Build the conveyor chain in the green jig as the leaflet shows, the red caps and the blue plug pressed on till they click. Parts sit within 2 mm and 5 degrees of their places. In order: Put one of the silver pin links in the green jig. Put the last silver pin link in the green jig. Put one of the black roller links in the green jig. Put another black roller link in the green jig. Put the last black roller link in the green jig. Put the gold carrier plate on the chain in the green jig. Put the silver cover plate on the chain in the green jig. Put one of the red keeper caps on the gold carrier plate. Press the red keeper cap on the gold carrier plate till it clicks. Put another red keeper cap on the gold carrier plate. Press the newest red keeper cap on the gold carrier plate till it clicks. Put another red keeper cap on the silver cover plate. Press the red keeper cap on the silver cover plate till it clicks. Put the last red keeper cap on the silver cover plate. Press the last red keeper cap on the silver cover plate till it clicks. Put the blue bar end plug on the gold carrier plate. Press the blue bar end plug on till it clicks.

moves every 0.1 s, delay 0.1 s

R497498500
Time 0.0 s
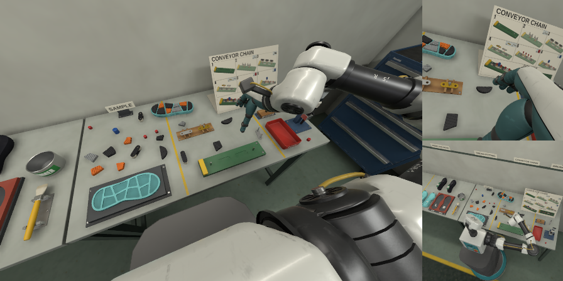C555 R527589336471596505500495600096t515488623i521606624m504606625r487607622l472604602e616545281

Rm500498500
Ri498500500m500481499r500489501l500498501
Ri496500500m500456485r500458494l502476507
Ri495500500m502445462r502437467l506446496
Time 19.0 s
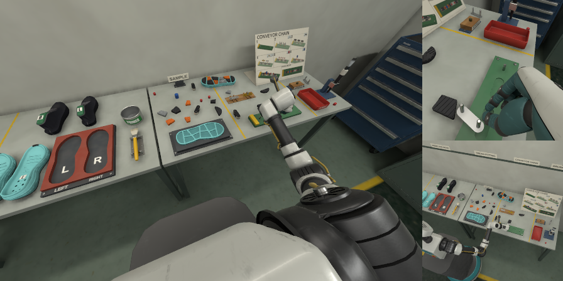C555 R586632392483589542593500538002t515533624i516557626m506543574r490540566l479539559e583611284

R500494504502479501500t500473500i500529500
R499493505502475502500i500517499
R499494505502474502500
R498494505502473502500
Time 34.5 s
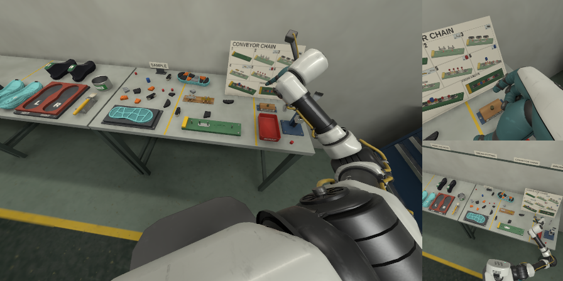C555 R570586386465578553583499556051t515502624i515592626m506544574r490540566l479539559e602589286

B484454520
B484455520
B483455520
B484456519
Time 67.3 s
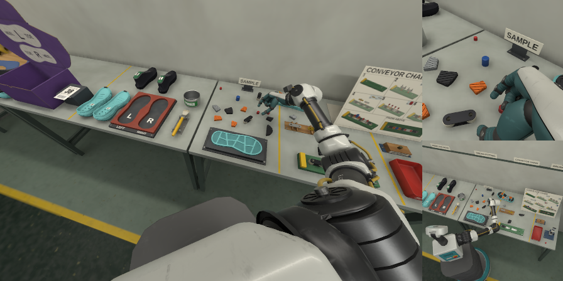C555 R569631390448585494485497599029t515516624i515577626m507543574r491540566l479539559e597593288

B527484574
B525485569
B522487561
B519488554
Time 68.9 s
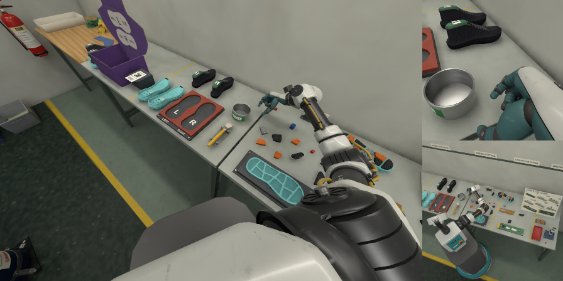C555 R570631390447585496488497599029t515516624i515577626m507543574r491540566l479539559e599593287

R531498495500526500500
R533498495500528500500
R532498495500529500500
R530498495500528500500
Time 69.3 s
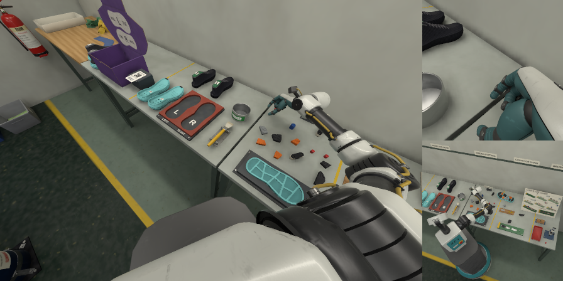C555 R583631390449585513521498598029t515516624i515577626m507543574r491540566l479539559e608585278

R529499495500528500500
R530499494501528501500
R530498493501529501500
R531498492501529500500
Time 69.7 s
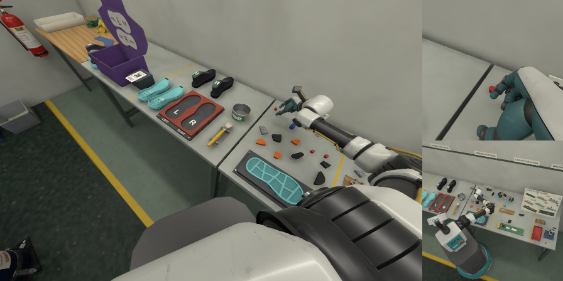C555 R595631389458585531556498583029t515516624i515577626m507543574r491540566l479539559e614578273

R530498491500529500500
R530498490500530500500
R529498489500529500500
R528498488500529500500
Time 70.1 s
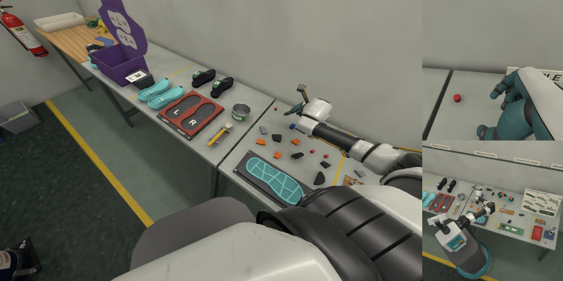C555 R608631387474585546584497554029t515516624i515577626m507543574r491540566l479539559e615575272

R528498487500529500500
R527499486500528500500
R527499485500528500500
R527499483500529500500
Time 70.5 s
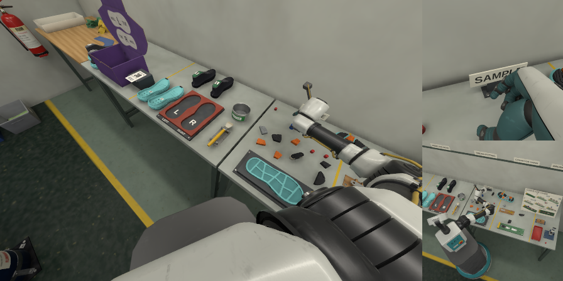C555 R622631381495585553599497513029t515516624i515577626m507543574r491540566l479539559e611586273

R526499482500529500500
R526499481500529500500
R526499480500529500500
R526499480500529499500
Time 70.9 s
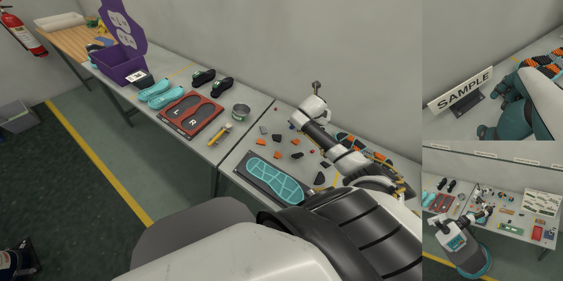C555 R634632375516585551596498473029t515516624i515577626m507543574r491540566l479539559e605593276

R525499481500529499500
R525502482500528500500
R523506483500527500500
R516514487500519500500
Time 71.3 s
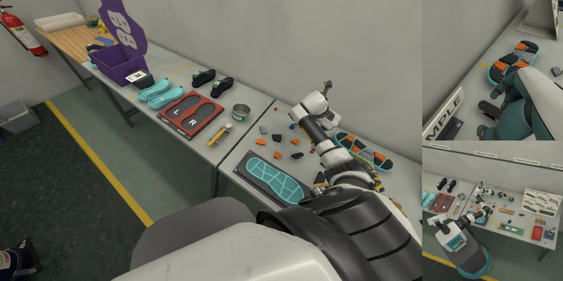C555 R644632368532585542581498442029t515516624i515577626m507543574r491540566l479539559e599597282

R507520493500509499500
R501516496
hold
R499498499500500500500
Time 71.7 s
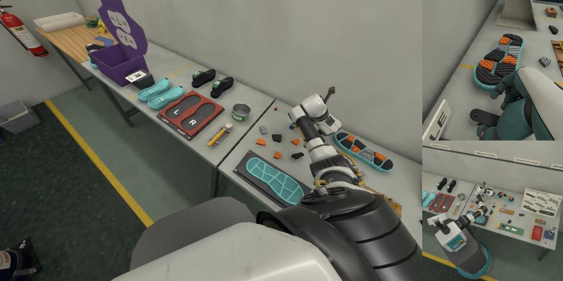C555 R649640364539585536570497429029t515516624i515577626m507543574r491540566l479539559e592601286

R500497499
hold
R500501499t500505500i500495500
R500506500
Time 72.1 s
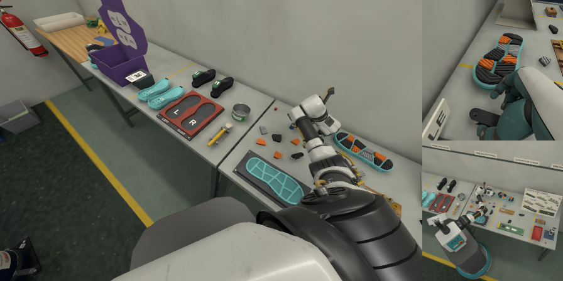C555 R649639364539585536570497429029t515516624i515577626m507543574r491540566l479539559e592601287

R499510500t500505500i500494500
R499511500500499500500t500504500i500494500
R499510499t500504500i500494500
R500506499t500504500i500494500
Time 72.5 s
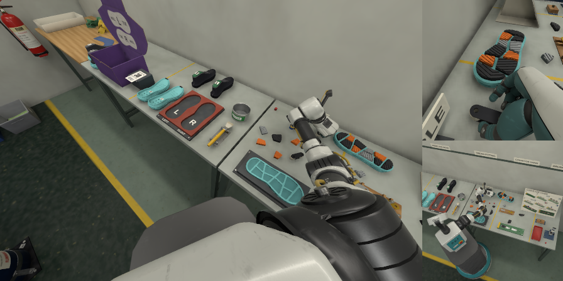C555 R649644365539585536571497429019t515522624i515569626m507543574r491540566l479539559e590602288

R499502499t500504500i500494500
Rt500504500i500494500
Rt500505500i500494500
Rt500505500i501493500
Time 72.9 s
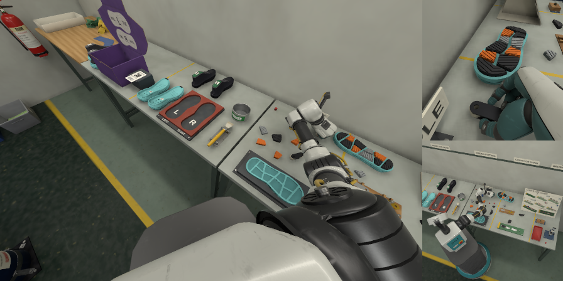C555 R649646365539585536571497429011t515526625i516563626m507543574r491540566l479539559e589603288

Rt500501499i500497499
Rt500505499i501493498m500500499r499500499l500500499
Rt500510497i501490496m500500497r500500497l500500497
Rt501512497i502490496r500500497
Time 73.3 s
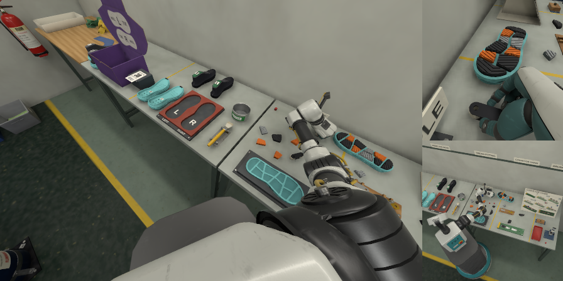C555 R649646365539585536571497429010t515527624i516560626m507543574r490540566l479539559e589603288

Rt501512497i502489497m500500497r500500497
Rm500500497r500500497l501501498
Rm500500497r500500497l501501498
Rm500500497r500500497l501501498
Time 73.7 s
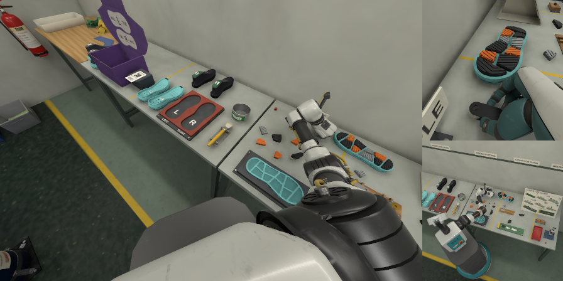C555 R649646365539585536571497429009t515528624i516560626m507543569r490540562l479540556e589603288

R499498498m500500497r500500497l500500498
hold
Rm500500497r500501497l500500498
hold
hold
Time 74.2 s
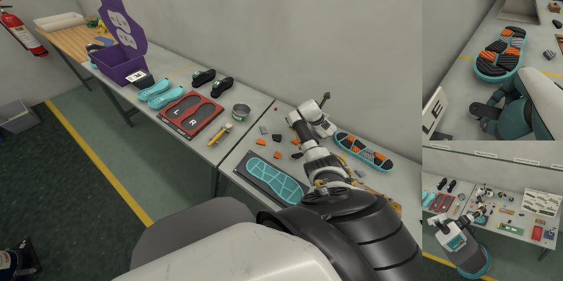C555 R649646365539585536571497429009t515528624i516560626m507544565r491541558l479540553e589603288

R499487499i501489496m500501498r499501499l500501499
R497475499
R489466502501494500500
R478466505500488500500r500501499l500501499
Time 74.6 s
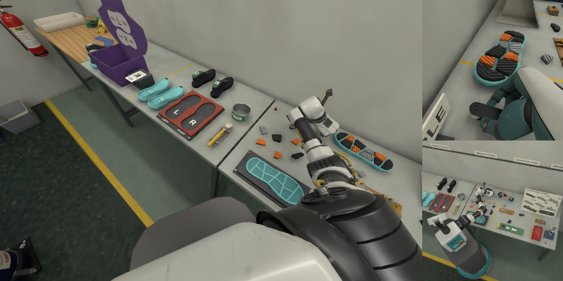C555 R647639365538585537572498431009t515528624i516560626m507545563r490542557l478541551e593601286

R465474509500481500500
R457484512500477500500
R453492514500475500500
R453493515500475500500
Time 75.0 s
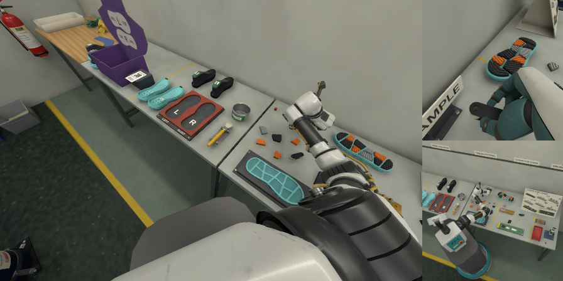C555 R634632369528585545587497451009t515528624i516560626m507545563r490542556l478542551e598599280

R454493514500475500500
R457493513500476500500
R464494511500480500500
R473495508500485500500
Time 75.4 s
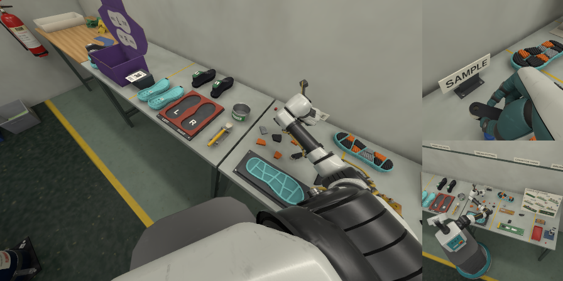C555 R616630375512585552598497482009t515528624i516560626m507545563r490542556l478542551e599601276

R484496505
R493497502500497501500
hold
R500498499
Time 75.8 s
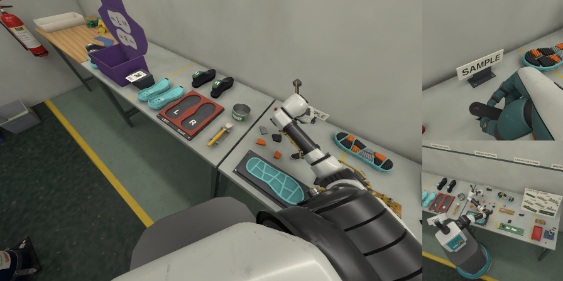C555 R610629377506585552600497492009t515528624i516560626m507545563r490542556l478542551e598603276

hold
hold
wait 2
R500498500
hold
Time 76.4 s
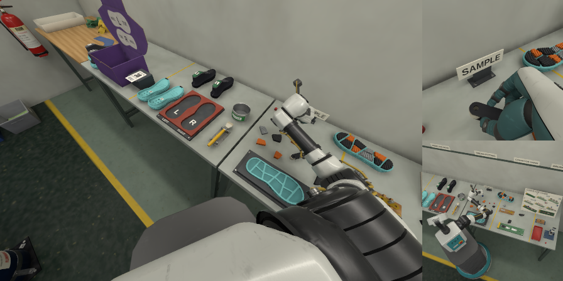C555 R610629377506585552600498492009t515528624i516560626m507545563r490542556l478542551e598602276

hold
hold
B500500498
Rt503511498r500501500 B499498493
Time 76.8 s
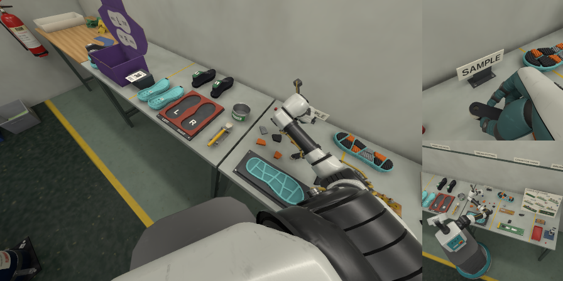C555 R610629377506585552600498492009t515528624i516560626m507545563r490542556l478542551e598602276

B498496484
B497494475
B497493467
Rt500512497 B496491459
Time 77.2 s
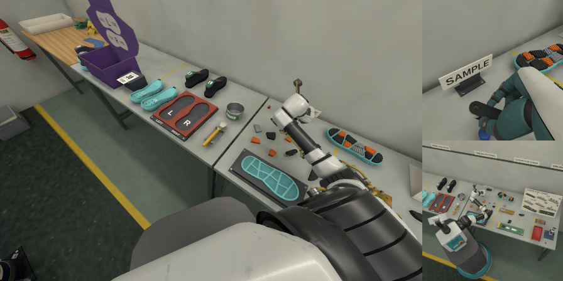C555 R611629377506585552600498492009t517527625i516560626m507545563r490543556l478542551e597602277

B494489451
B493488445
B493487438
R499498498 B492485433
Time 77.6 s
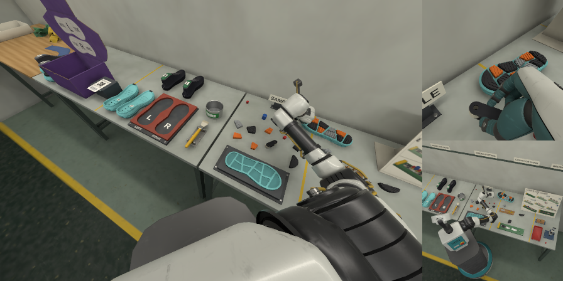C555 R610629377506585552600498492009t516528625i516560626m507545563r490543556l478542551e598602276

B491484427
B491483423
B491483419
B490482417
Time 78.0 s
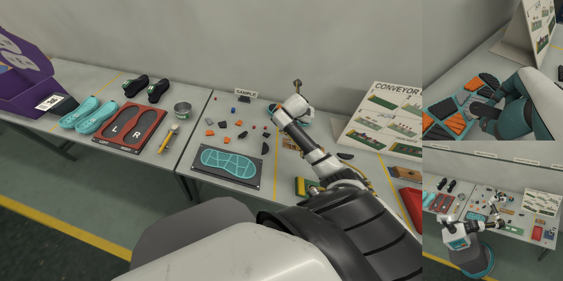C555 R610629377506585552600498492009t516528625i516560626m507545563r490543556l478542551e595602278

B490481415
B490481415
B490482415
B490482416
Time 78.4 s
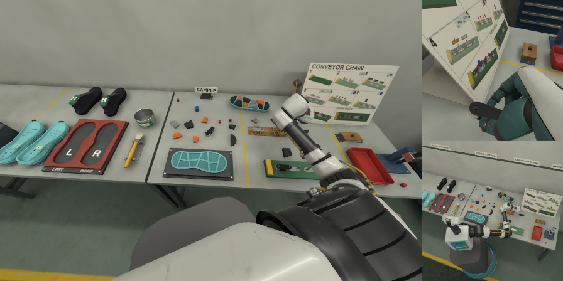C555 R610629377506585552600498492009t516528625i516560626m507545563r490543556l478542551e595602279

R499497498501500499500 B490482419
B490483421
R499498499 B491484424
R499498499500500500500 B492485429
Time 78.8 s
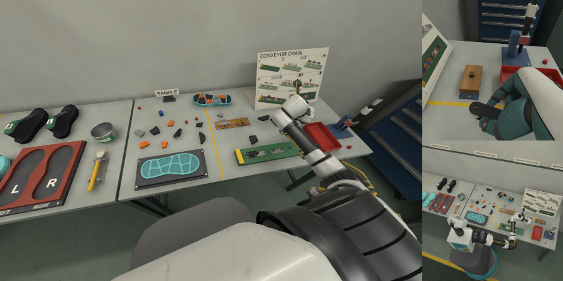C555 R610629377506585553600497492009t516528625i516560626m507545563r490543556l478542551e595602278

B493485434
B493487441
B494489448
B495490455
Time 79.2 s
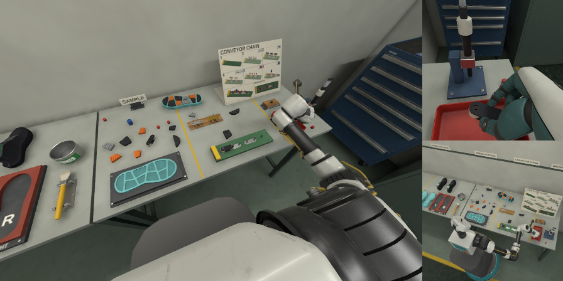C555 R610630377506585553600497493009t516528625i516560626m507545563r490543556l478542551e596602277

B496491462
B497493470
B498496479
B499498488
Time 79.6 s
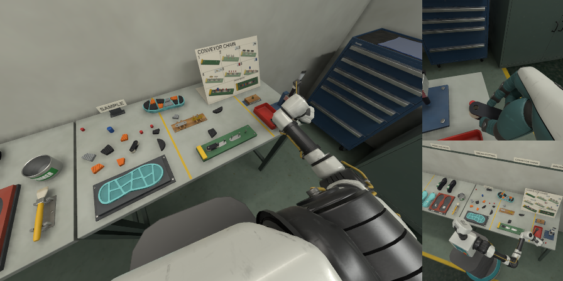C555 R610629377506585553600497493009t516528625i516560626m507545563r490543556l478542551e597602276

hold
hold
R499498500
Rt500512497i502490497
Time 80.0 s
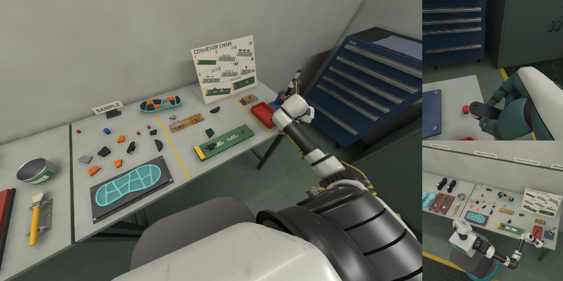C555 R610629377506585553600497492009t516528625i516560626m507545563r490543556l478542551e598603276

hold
hold
hold
R489497499500493500500
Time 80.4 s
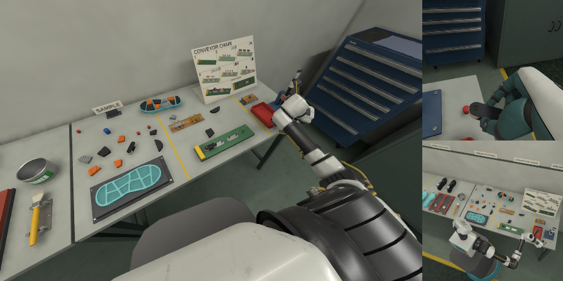C555 R610629378506585553600497492009t515528625i516560626m507545563r490543556l478542551e598603276

R478497498500486500500
R466496497500478500500
R460497497500474500500
R456496497500471500500
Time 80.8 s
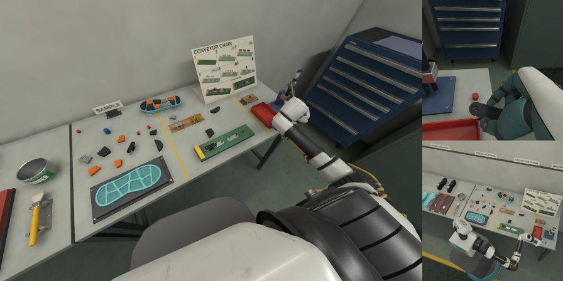C555 R598629377493585553598497518009t515528625i516560626m507545563r490543556l478542551e603598271

R455496496500471500500
R456496495500471500500
R456496495500471500500
R456497495500470500500
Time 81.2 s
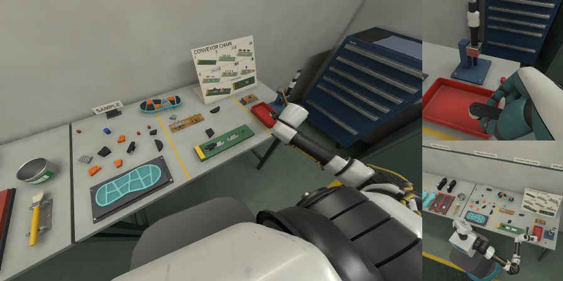C555 R580628375473585546583496555009t515528625i516560626m507545563r490543556l478542551e612587268

R456497494500471501500
R456497493499471501500
R456497491499471500500e506476508
R457497490499471500500t503512497e502488505
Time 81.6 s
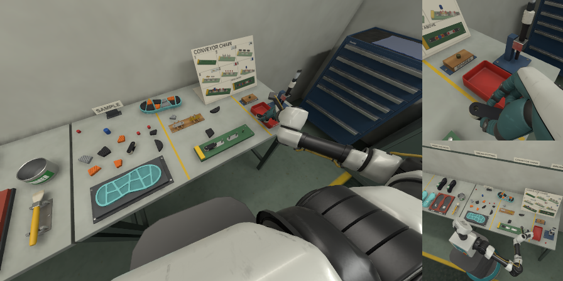C555 R565627372459585533559497581009t515528625i516560626m507545563r490543556l478542551e616574270

R458496488500471500500e499503500
R459496486500471500500e496517496
R459496484500471501500
R459497482500471500500
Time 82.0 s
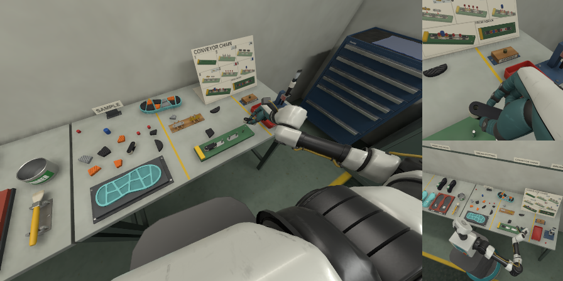C555 R548626366450585514523498597009t516528625i516560626m507545563r490543556l478542551e616575270

R460497481500471500500
R459497479500471500500
R460497478500471500500
R461500478500472500500
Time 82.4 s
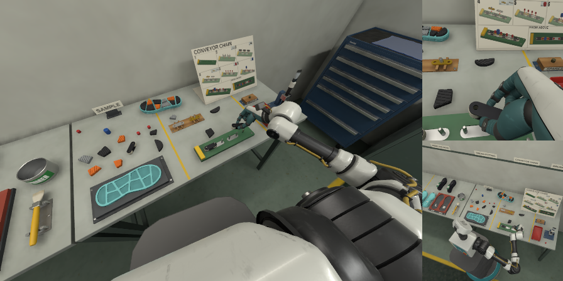C555 R532626357447585493484498599009t516528625i516560626m507545563r490543556l478542551e610588270

R463505479501473500500
R475514486501482500500
R488520493500491499500
R497515498
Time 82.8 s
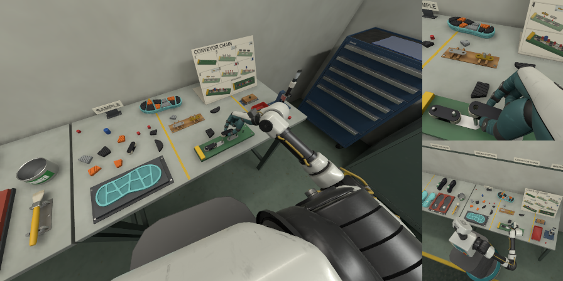C555 R521630349452585478455497589009t516528625i516560626m507545563r490543556l478542551e598605271

R499506499500499500500
hold
hold
hold
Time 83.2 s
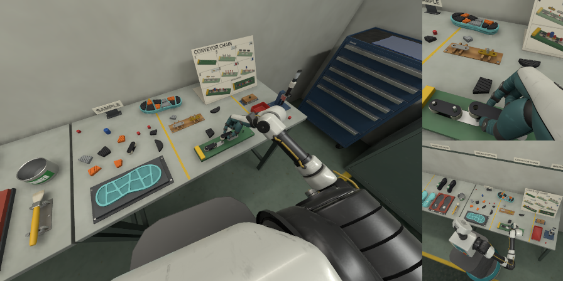C555 R520633349452585477453497588009t516528625i516560626m507545563r490543556l478542551e595608270

R499500501501498499500
R499502501501496498500
R499504501
R499506500
